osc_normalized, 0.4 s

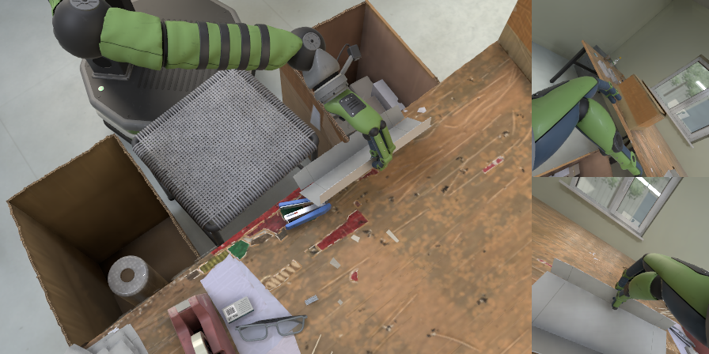R 731 -656 862, 32 -32 -89, 62 -64 46, 0, tips 15 37 146, 22 50 143, 6 50 143. L 690 93 952, 36 -93 -9, -93 -36 0, 118, tips 15 27 141, 23 -110 144, 6 -110 144. Camera 657 -1121 1787, -13 40 -91, 99 14 -8

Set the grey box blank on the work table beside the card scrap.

[0.323, -0.178, -0.008, 0.006, 0.010, -0.005, 1.00, 0.000, 0.000, 0.000, 0.000, 0.000, 0.000, 0.000, 0.000, 0.000, 0.000, 0.000, 0.000, 0.000, 0.000, 0.000, -1.00, 0.000, 0.000, 0.000, 0.000, 0.000, 0.000, 0.000, 0.000, 0.000]
